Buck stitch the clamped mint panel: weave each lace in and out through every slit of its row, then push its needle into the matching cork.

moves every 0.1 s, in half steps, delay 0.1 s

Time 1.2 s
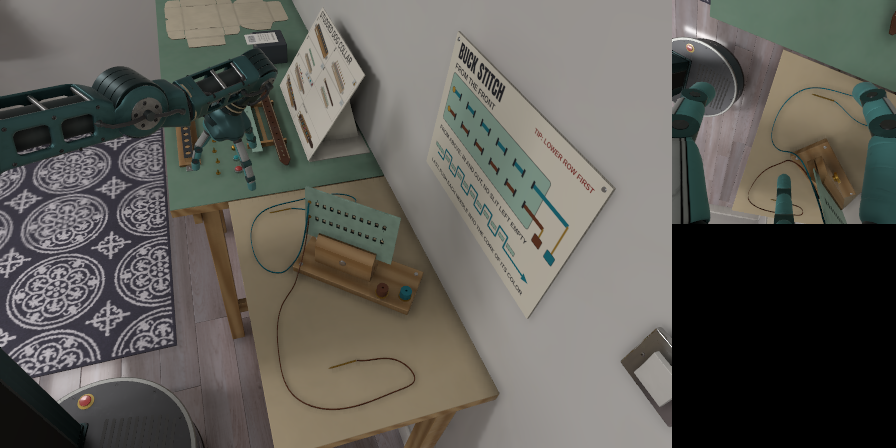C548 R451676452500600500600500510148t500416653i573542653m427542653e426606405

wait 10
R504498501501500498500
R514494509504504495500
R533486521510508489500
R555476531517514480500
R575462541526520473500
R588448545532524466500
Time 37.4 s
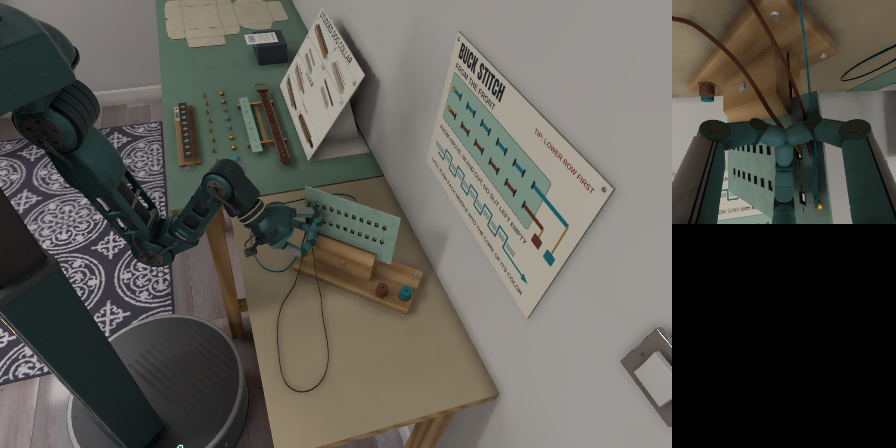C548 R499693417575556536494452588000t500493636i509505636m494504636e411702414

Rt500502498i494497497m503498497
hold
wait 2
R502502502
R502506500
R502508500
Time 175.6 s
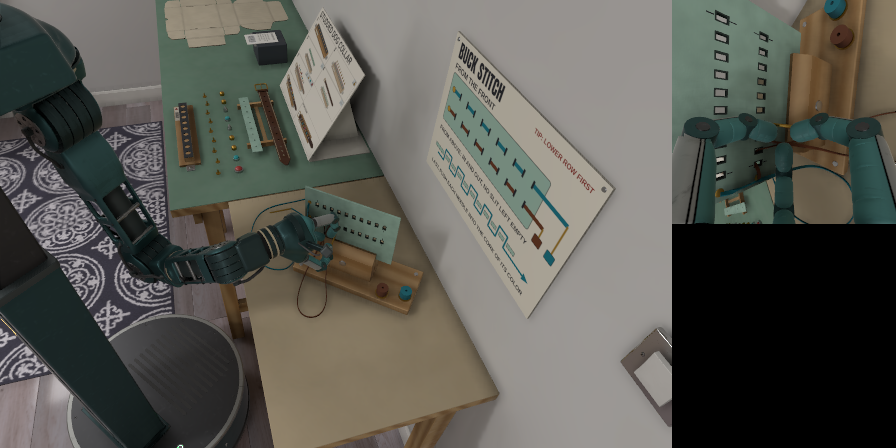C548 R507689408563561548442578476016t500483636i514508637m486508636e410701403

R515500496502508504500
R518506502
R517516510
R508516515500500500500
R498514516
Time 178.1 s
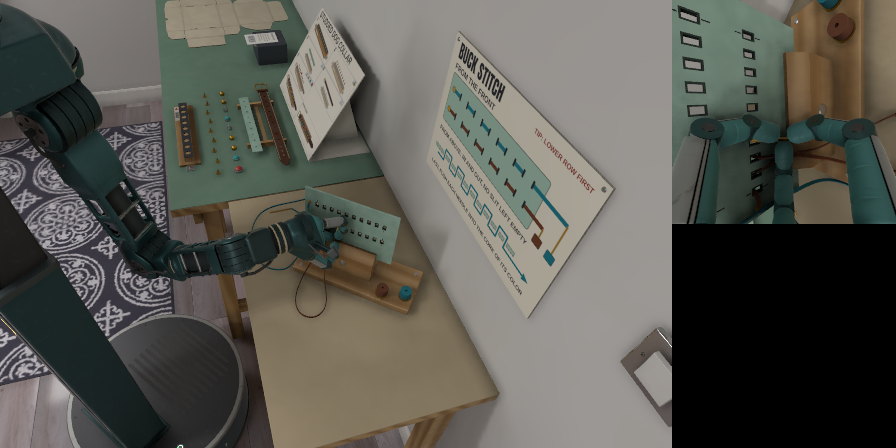C548 R511694412563563545437576482008t500487637i510506637m489506637e410702406

Rt500505500i495497499m500500499
Rt500505500i494497499m500500499
Rt500506499i494497498
Rt500506499i494497498
Rt500506499i493496498
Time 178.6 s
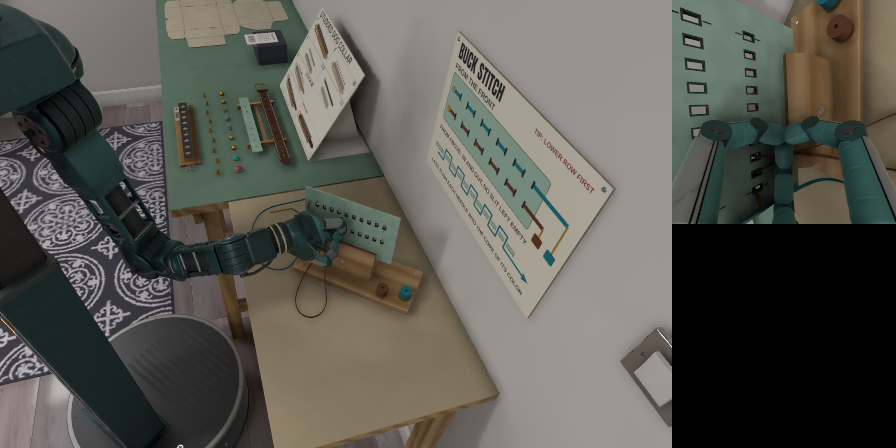C548 R511693411563563545438576482001t500493638i507504638m490506637e410702406

Rt500505496i493496494m506497496
Rt500506495i491495493m507496495
R500506500t500507495i491495492m508495495
R495510491t500507495i490494492m509495495
R490518479500502502500t500508495m509495494
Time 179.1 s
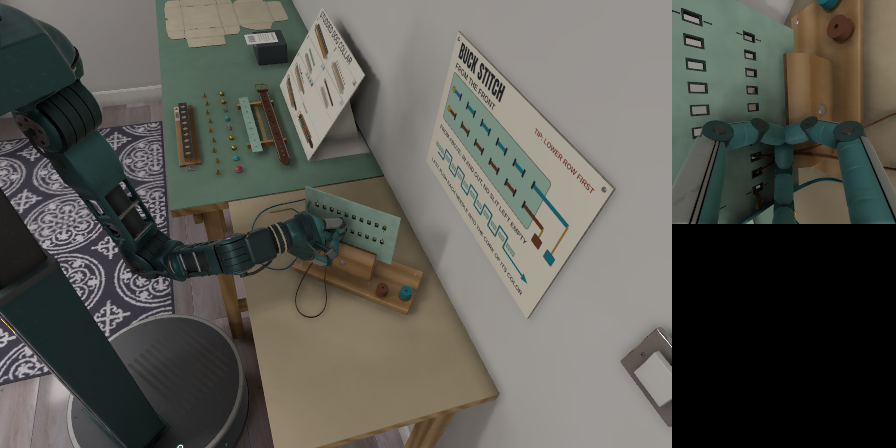C548 R511693411563563545438576482000t500494638i506504639m490506637e410702406

R491522471497504508500t500508494i489494491m510494493
R492524463492506515500t500509493i488493490m510494492
R491530455487510527500m511494492
R490536447484516535500t500510493i487493489m512493491
R486544440481520544500t500510492i486492488m512493490
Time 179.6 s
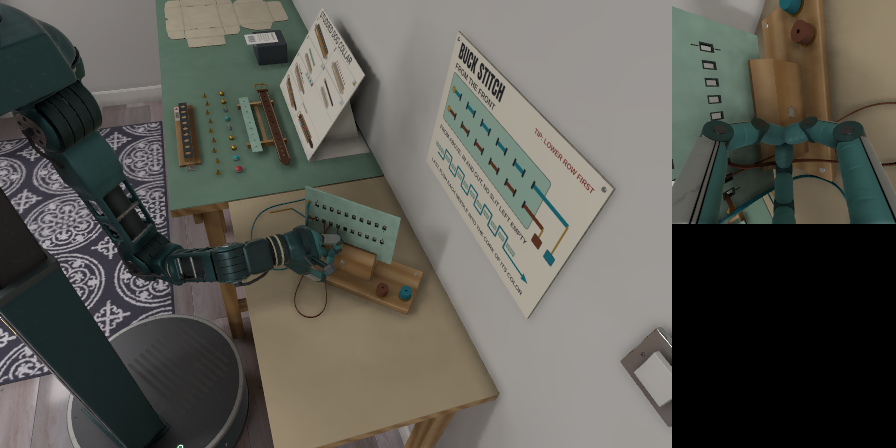C548 R508700403558572539429567482000t500494638i506503639m490506638e410701404

R483548436479524550500t500511492m513492490
R479544435476526552500t500511491i485491487m514492489
R478540437476526552500t500512491i485491486m514492488
R478534445479524548500t500512490i484491485m515491487
R481528454481520542500t500513490
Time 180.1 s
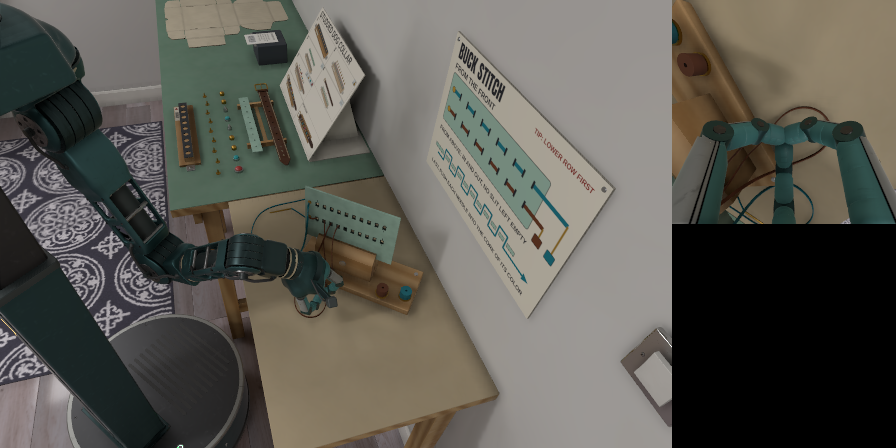C548 R502713385526596514404527491000t500494638i506503639m490506638e420698400

R484520464484516533500i483490484m516491486
R488514479488512523500t500514489i482490483m517490486
R495516508493508513500t500513489i483490484
R501518526t500512491i485491486m514492488
R503522524
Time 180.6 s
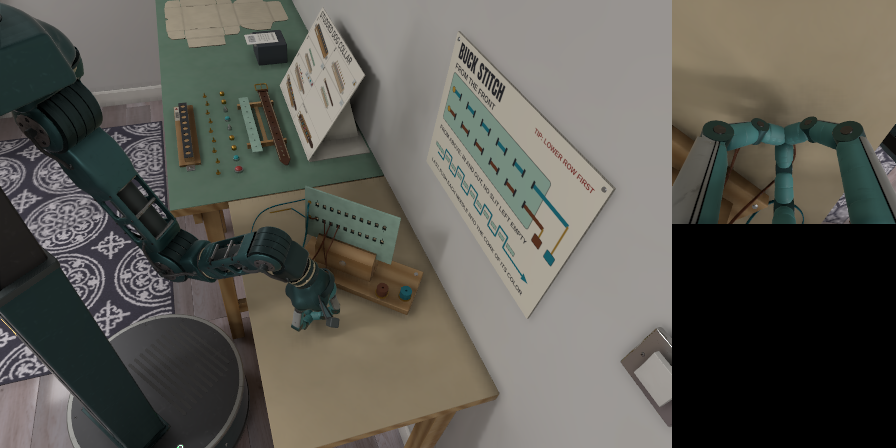C548 R498719378500600501400500503000t500494638i506503639m490506638e427694399

R503524512
R500516502
hold
R500504500t500513490i484490485m516491487
Rt500514489i482490483m517490485
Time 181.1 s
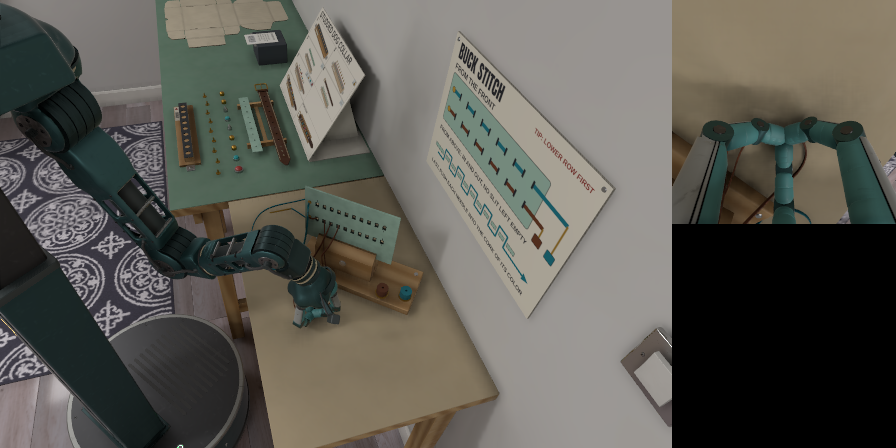C548 R498722381500600500400500503000t500494638i506503638m490506638e426695402

R500504500
Rt500508492i488493488m512493489
Rt500497497i500500495m503498496
Rt500490499i508504498m497502499
Ri509505499m496503500
Rt500493501i509505500m495503501
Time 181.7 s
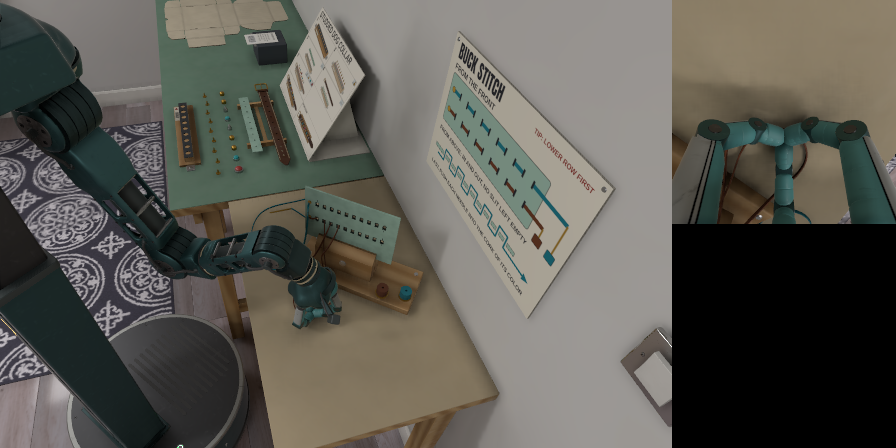C548 R499723382500600500400500503003t500490635i508504636m490506635e426696402

Rt500496501i504503501
Rt500497501i501500501m499500500
R502498500
R502488500500496500500
R500478502500490500500
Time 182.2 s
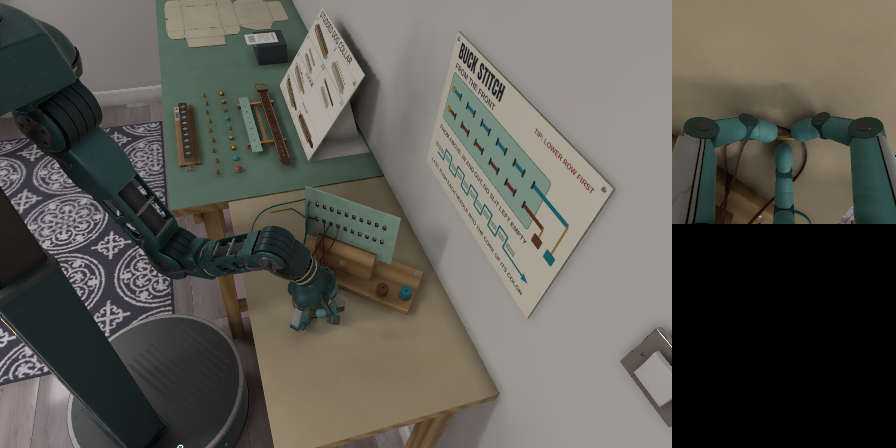C548 R498723381500600500400500503017t500483636i515509637m485508636e426695402

R500480502500480500500t500501500
R502488504500466500500
R501494506500454500500
R501492508500444500500
R501490508500440500500
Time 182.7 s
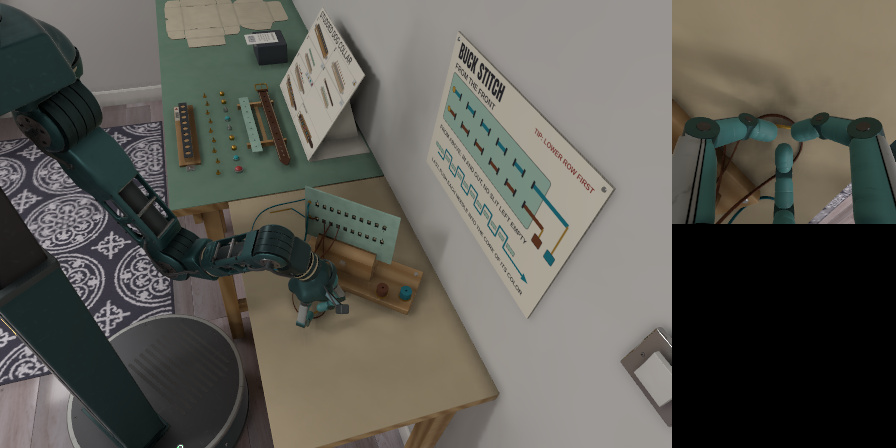C548 R499719382500600500402500479017t500483637i515508637m485508636e428694399

R501490508500438500500
R501490508502438500500
R503490508502442500500
R503492506500450500500
R502494504500460500500
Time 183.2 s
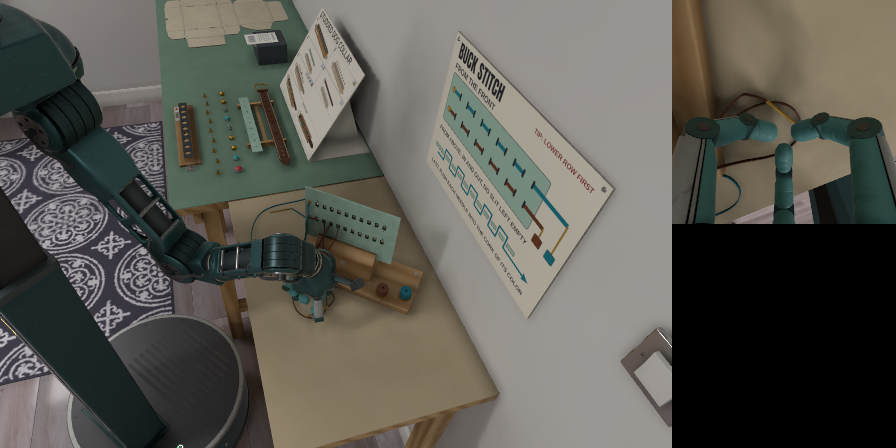C548 R499716385500600500429500430017t500484637i515508637m485508636e433690395

R500494504502472500500
R500496502502482500500
R500498500500490500500
hold
hold
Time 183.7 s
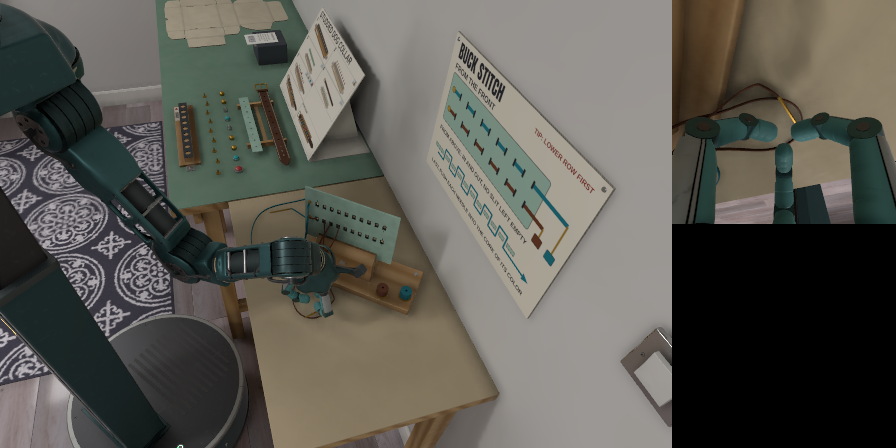C548 R499715385501600500448500415017t500484637i515508637m485508636e436688394

R502502502
R506512499
R510522497
R512526497500498500500
R510526497
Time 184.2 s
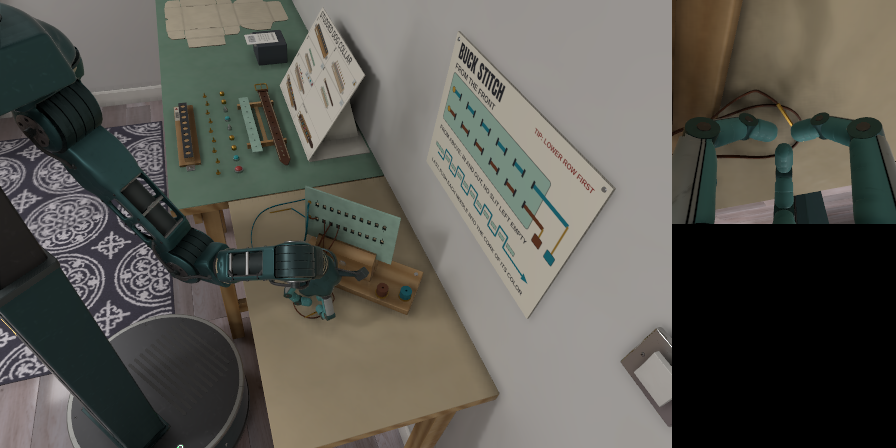C548 R501718385500600500448500415017t500484637i515508637m485508636e436688394

R506522499
R504518500
R506512505
R510506505
R512504505
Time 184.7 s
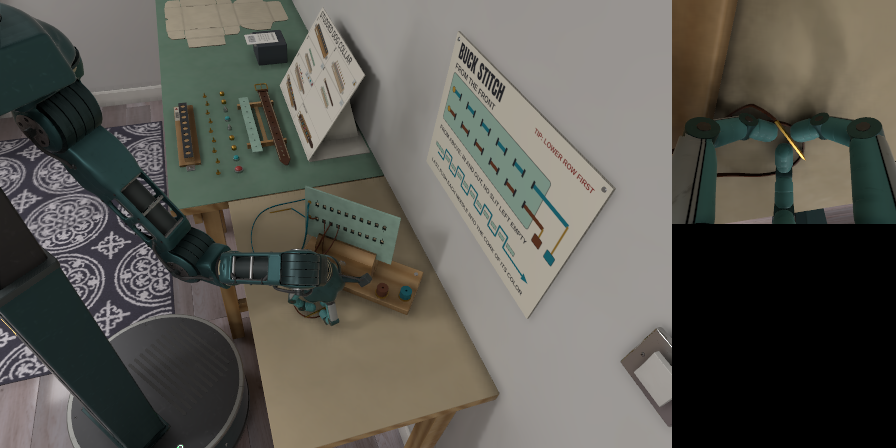C548 R503723385500600500449500414016t500484637i514508636m485508636e436688394

R510506505
hold
R502506502
hold
Ri501501502
R500504502500500502500t500499501
R500502502
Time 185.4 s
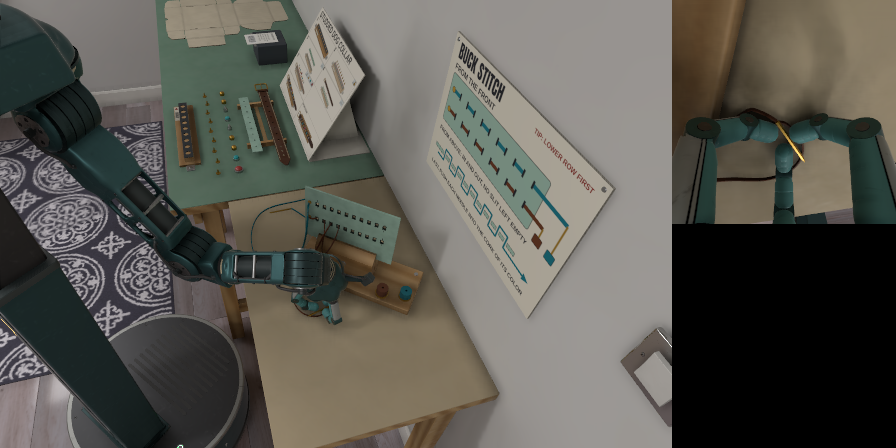C548 R504723386501600500449500414015t500484636i513508635m486508636e437687395

R500500502i502501503
R500498500
hold
hold
hold
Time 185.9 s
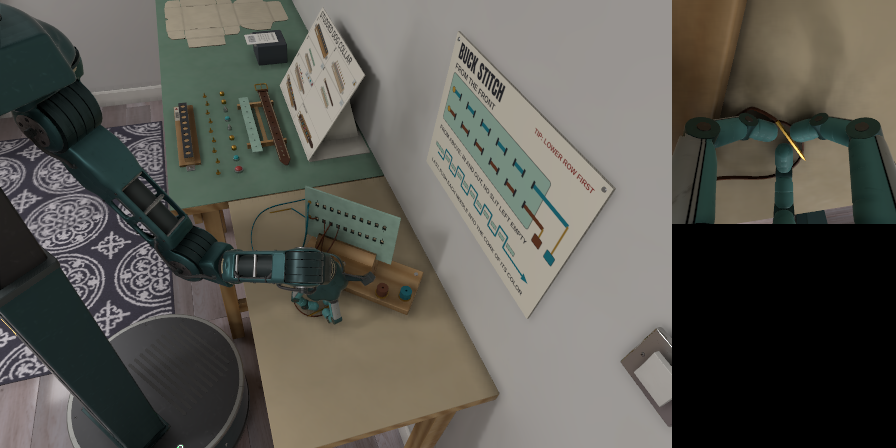C548 R504723386500600500449500414016t500484637i514508637m486508636e438687395

Rt500505500i496498500m504498500
Ri496497500
Rt500505500i495497500m504498500
Rt500505500i495497500m504498500
Rt500505500i496497500m504498500
R498502502t500505500i500500499m504497500
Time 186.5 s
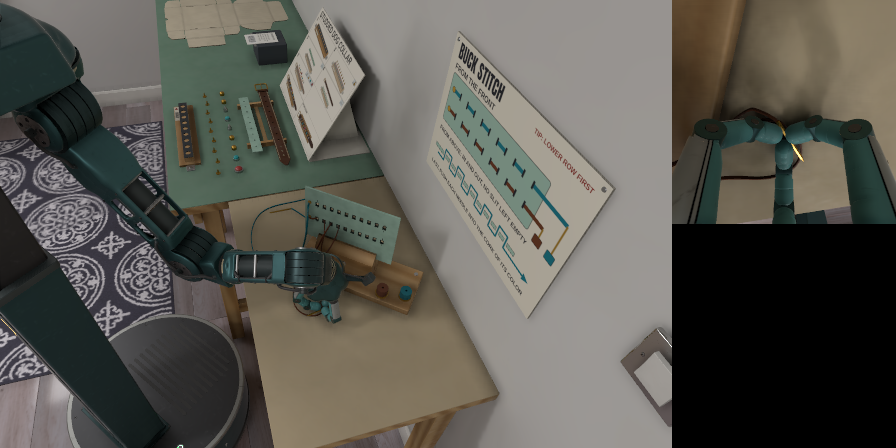C548 R504723386500600500449500414005t500490637i509505637m490506637e438687395

Rt500506499i500500499m505497499
Rt500506499m505497499
R500502500t500506499m506497499
hold
Rm507496498
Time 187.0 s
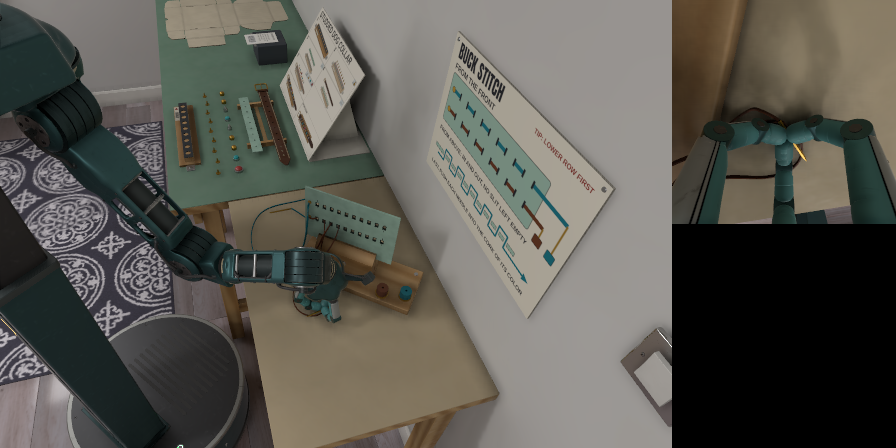C548 R504722386500600500449500414001t500494639i510506637m492505639e438687395

Rt500505496i496498497m506496495
Rt500511492i489494492m513493489
Rt500515487i484490486m519489482
Rt500516486i482490484m520488480
hold
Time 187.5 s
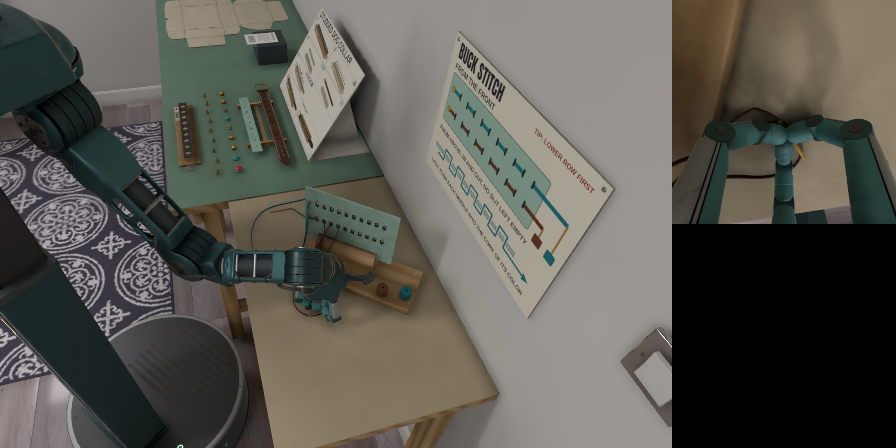C548 R504722386500600500449500414001t500495639i510506637m492504639e438687395

R500498500m519489482
R498488500
R500478500
R500472500
R500474500
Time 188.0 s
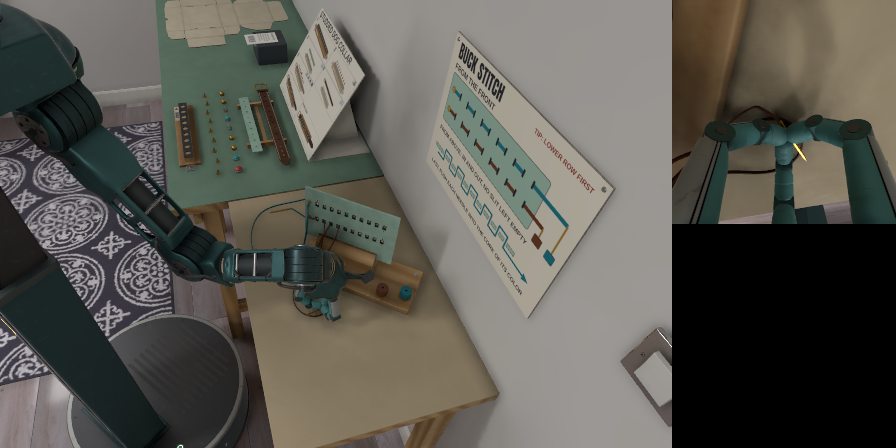C548 R504720386500600500449500414000t500495638i510506637m494504638e438687394

R500478500
R500484500
hold
hold
hold
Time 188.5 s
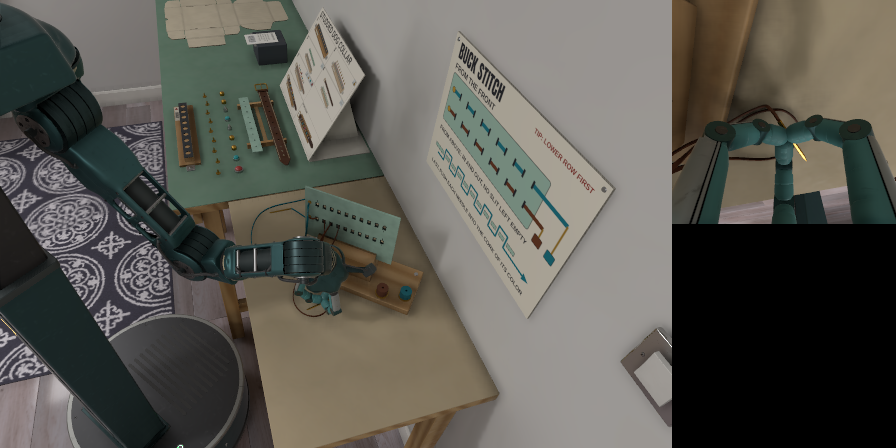C548 R504715386500600500449500414000t500495638i510506637m494504638e440685394

R511502489500498500500
R525504474500496500500
R537506458500494500500
R544508446500492500500
R545508438500490500500
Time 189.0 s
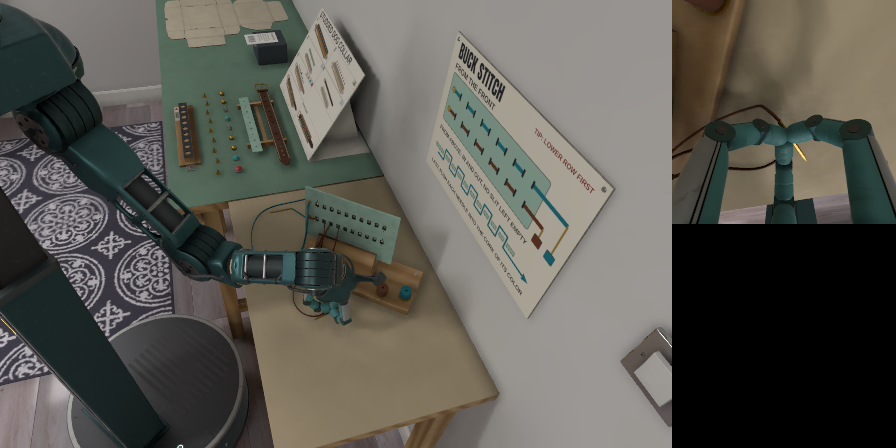C548 R510716379500600500452500413000t500495638i510506637m494504638e444681391

R541506438500488498500
R529504451500490498500
R517504470498494498500
R504510500
R495516526500498500500
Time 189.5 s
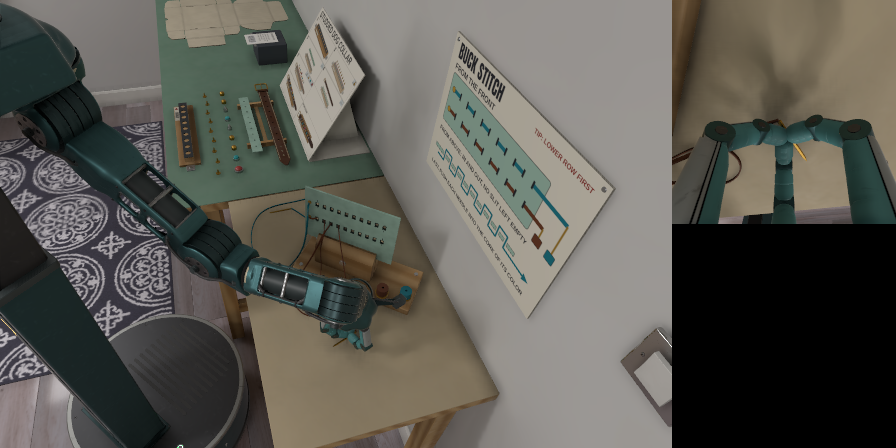C548 R518718367500600500459500409000t500495638i510506637m494504638e452668382

R495522526
R497522510
R498516500
hold
R500500500
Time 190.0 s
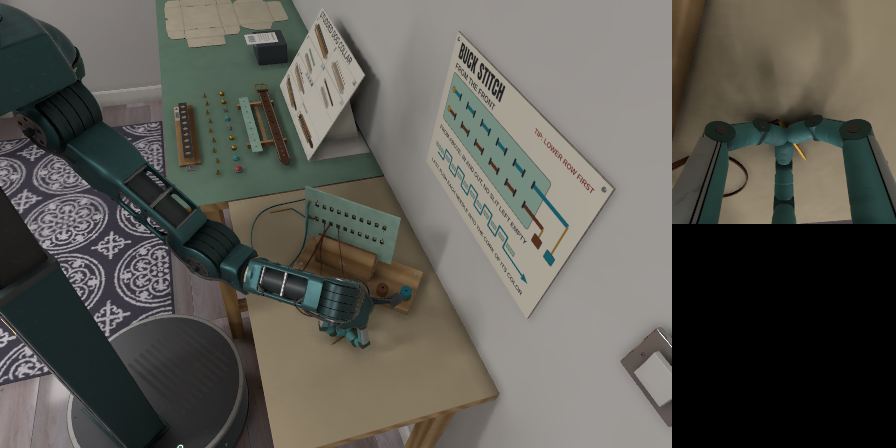C548 R517723371500600500459500409000t500495638i510506637m494504638e451671384

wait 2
Rm518489483
Rt500509491i487493488m513493487
Rt500498496i497498495m501499495
Rt500489499i503502499m493504498
Rt500489500i505503500m492504500
Rt500491501m493504501
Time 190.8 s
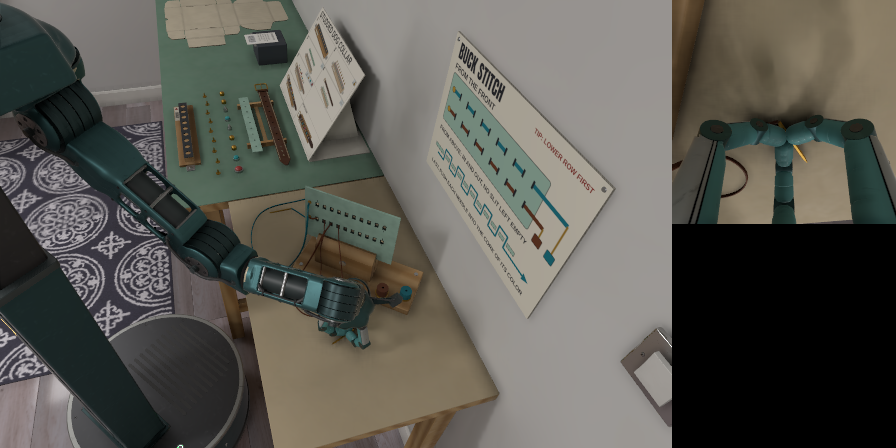C548 R517723371500600500459500409003t500492635i510506635m492504635e451671384

Rt500497500
hold
R500498500
R500490500i499500500
R498478500
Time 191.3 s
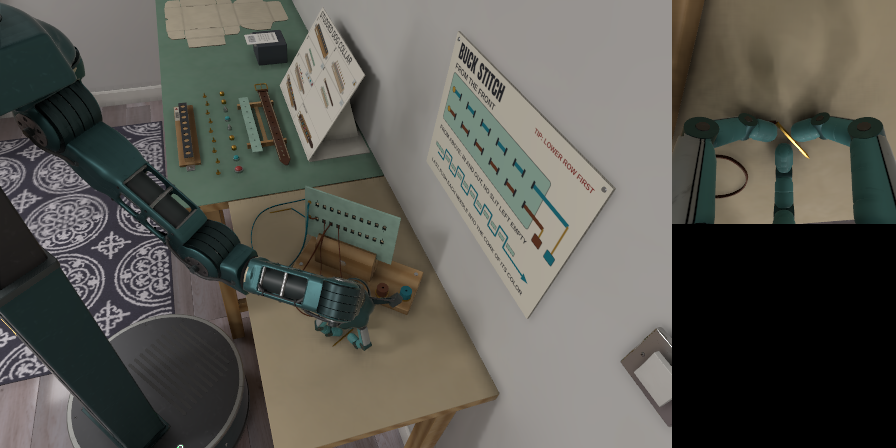C548 R517723371500600500459500409017t500483636i515508636m486508636e451671384

R492472499
R486472499
R486476499
R490482497
R494490497
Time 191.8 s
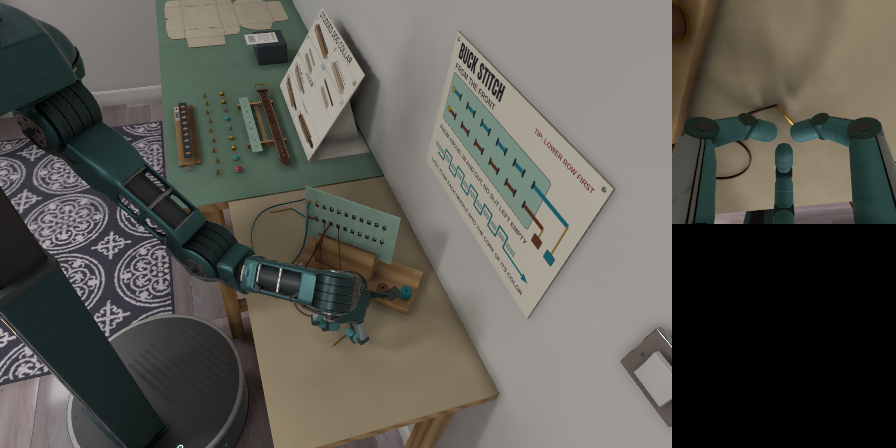C548 R515716371500600500459500409017t500483636i514508636m486508636e450672384

hold
hold
hold
R504508500500494500500
R506516499500488500500
R508520499500484500500
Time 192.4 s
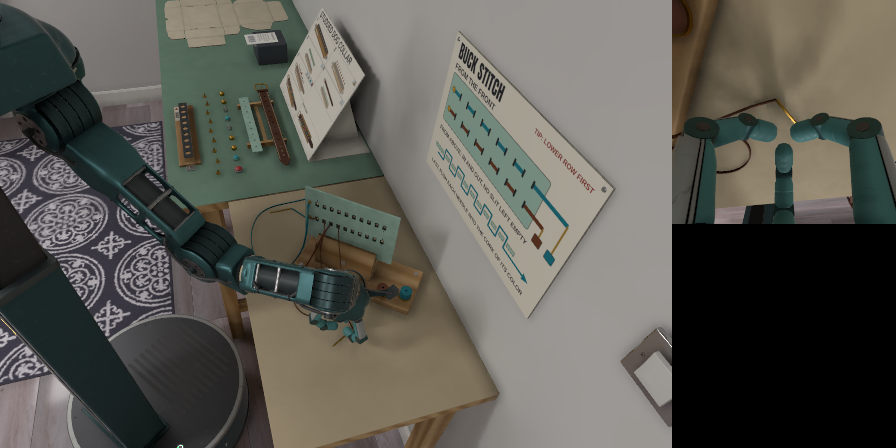C548 R515716370500600500461500408017t500483636i514508636m486508636e450671383

R508522499500484500500
R506522499
R504520500500496498500
R506516505
R507510509
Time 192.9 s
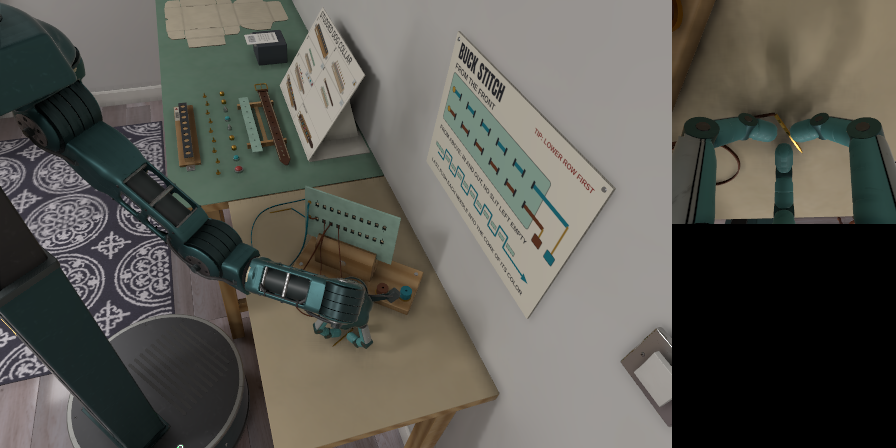C548 R516721370500600500470500404017t500483636i514508636m486508636e452668383

R509506509
R507506507
R506504505
hold
Rt500499502
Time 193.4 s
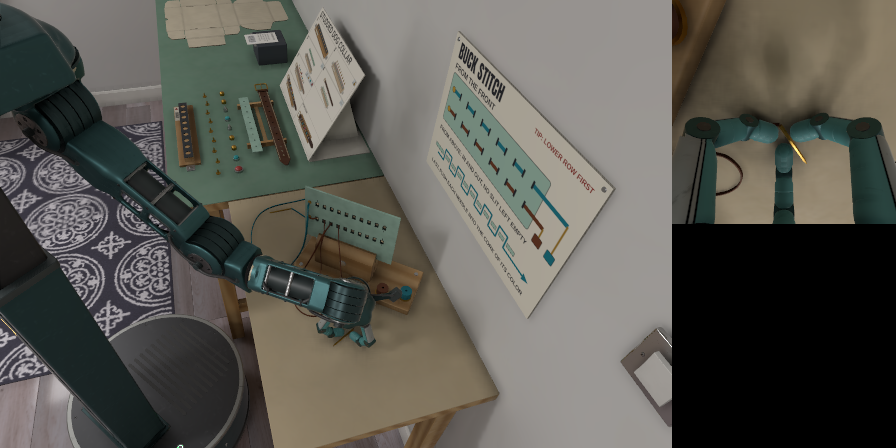C548 R518723372500600500471501404016t500485635i514508636m486508636e453667383

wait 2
Rt500501501i498499500m502499500
R500504500t500503501i496498500m504498500
Rt500504501i496498500
Ri496498500m504498500
Rt500504501i496498500m504498500
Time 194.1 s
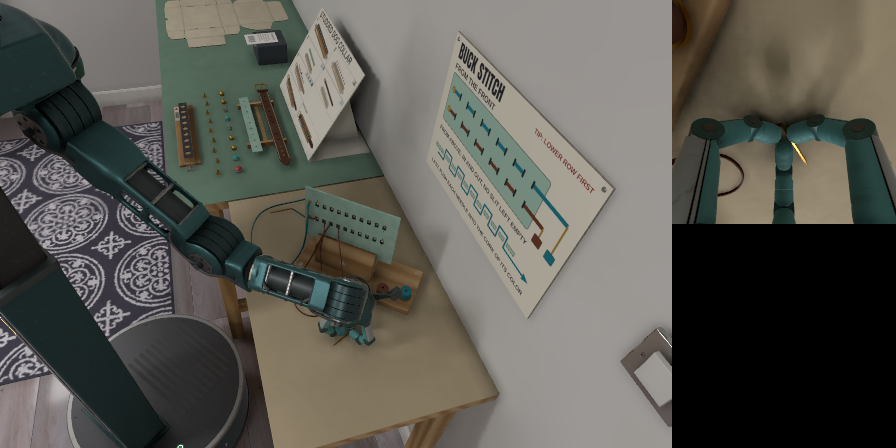C548 R518723372501600501471501404008t500488636i511506636m489506636e453667384

Rt500499501i500500501m504498500
Ri501500500m505497500
hold
Rm505497499
Rm505497500
